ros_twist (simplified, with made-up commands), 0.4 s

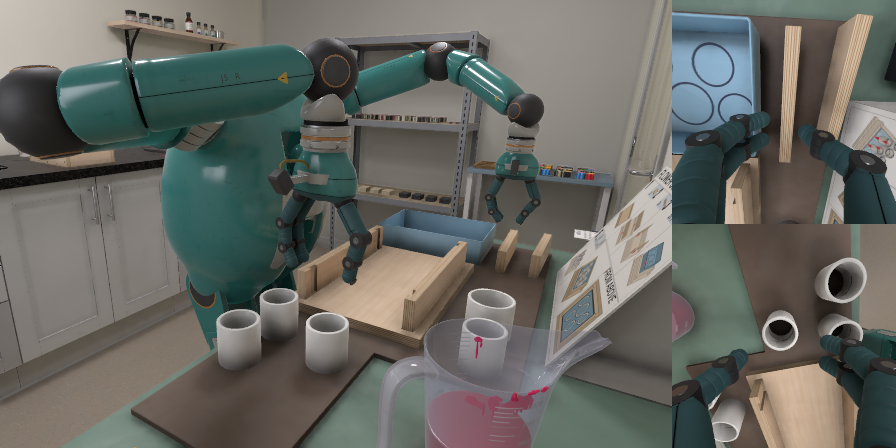R 374 -347 1010, -1 0 -100, -99 17 1, 71, tips 0 -45 145, 12 43 146, -12 43 146. L 539 223 970, 0 1 -100, 100 -2 0, 28, tips 0 23 145, 12 -22 147, -12 -22 146. Base. Camera 631 -789 1214, -46 84 -28, 88 48 3

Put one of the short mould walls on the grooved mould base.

right_twist: {linear: {x: 0.000, y: 0.000, z: 0.000}, angular: {x: 0.00, y: 0.00, z: 0.00}}
right_gripper: {position: 0.071}
right_thumb: {thumb_x: 0.000, thumb_y: 0.000, thumb_z: 0.000}
right_index: {index_x: 0.000, index_y: 0.000, index_z: 0.000}
right_middle: {middle_x: 0.000, middle_y: 0.000, middle_z: 0.000}
left_twist: {linear: {x: 0.018, y: 0.017, z: 0.000}, angular: {x: -0.01, y: 0.01, z: 0.00}}
left_gripper: {position: 0.028}
left_thumb: {thumb_x: 0.000, thumb_y: 0.000, thumb_z: 0.000}
left_index: {index_x: 0.000, index_y: 0.000, index_z: 0.000}
left_middle: {middle_x: 0.000, middle_y: 0.000, middle_z: 0.000}
cmd_vel: {linear: {x: 0.000, y: 0.000}, angular: {z: 0.000}}
